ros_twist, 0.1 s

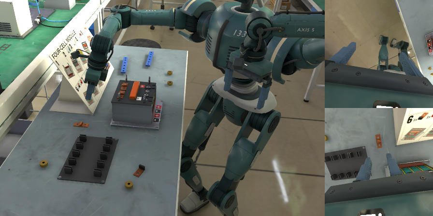R 550 -260 158, 20 -18 -96, -67 -74 0, 38. L 328 257 330, 0 0 -100, 0 -100 0, 110. Base. Camera 1037 704 824, -55 -62 -57, -76 64 4

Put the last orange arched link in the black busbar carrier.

right_twist: {linear: {x: 0.048, y: -0.042, z: -0.224}, angular: {x: -0.01, y: -0.03, z: -0.05}}
right_gripper: {position: 0.038}
left_twist: {linear: {x: 0.000, y: 0.000, z: 0.000}, angular: {x: 0.00, y: 0.00, z: 0.00}}
left_gripper: {position: 0.110}
cmd_vel: {linear: {x: 0.000, y: 0.000}, angular: {z: 0.00}}
